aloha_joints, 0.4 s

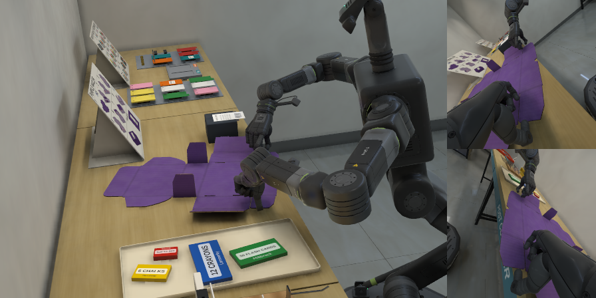R joints 76 70 -75 119 102 -47 -33, 424 -183 804, 4 13 -99, 31 94 14, 29, tips 16 16 107, 16 78 107, 6 44 74, -10 40 66, -21 39 59. L joints 76 69 -75 119 100 -47 -31, 424 174 807, 4 -13 -99, -31 94 -14, 29, tips 16 -16 107, 16 -77 107, 6 -44 74, -10 -40 66, -21 -39 60. Torso joints 181. Base. Camera 258 1755 1643, 14 -91 -38, -99 -12 -8
[1.325, 1.198, -1.314, 2.081, 1.752, -0.816, -0.539, 0.30, 0.016, -0.016, 0.107, 0.016, -0.077, 0.107, 0.006, -0.044, 0.074, -0.010, -0.040, 0.066, -0.021, -0.039, 0.060, 1.321, 1.214, -1.316, 2.070, 1.776, -0.820, -0.574, 0.31, 0.016, 0.016, 0.107, 0.016, 0.078, 0.107, 0.006, 0.044, 0.074, -0.010, 0.040, 0.066, -0.021, 0.039, 0.059, 0.181, 0.000, 0.000, 0.000]

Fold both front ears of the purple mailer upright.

[1.305, 1.196, -1.320, 2.076, 1.741, -0.796, -0.551, 0.30, 0.016, -0.016, 0.106, 0.016, -0.077, 0.107, 0.006, -0.044, 0.074, -0.011, -0.040, 0.066, -0.021, -0.039, 0.060, 1.305, 1.209, -1.322, 2.062, 1.768, -0.806, -0.584, 0.31, 0.016, 0.016, 0.106, 0.016, 0.078, 0.107, 0.006, 0.044, 0.074, -0.010, 0.040, 0.067, -0.020, 0.039, 0.059, 0.181, 0.000, 0.000, 0.000]
